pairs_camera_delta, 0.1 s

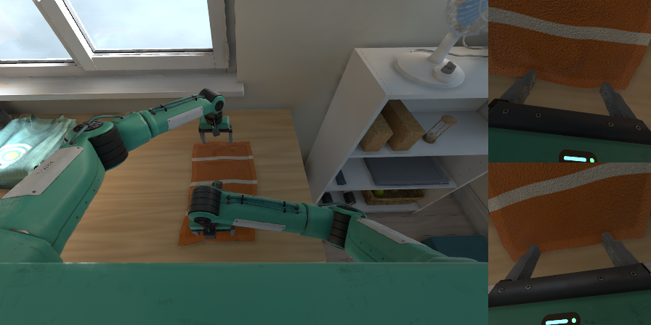R -93 222 661, 0 59 81, 100 -1 0, 100. L -115 -95 888, 0 57 82, -100 1 -1, 103. Base. Head 0 54. Camera 1455, 0 -58 -81

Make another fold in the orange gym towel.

R: position x=+0 y=-8 z=-10 rotation rx=+0.2 ry=-0.8 rz=-1.2 | L: position x=+0 y=-8 z=-12 rotation rx=-0.1 ry=-0.9 rz=-1.2 grip=-5
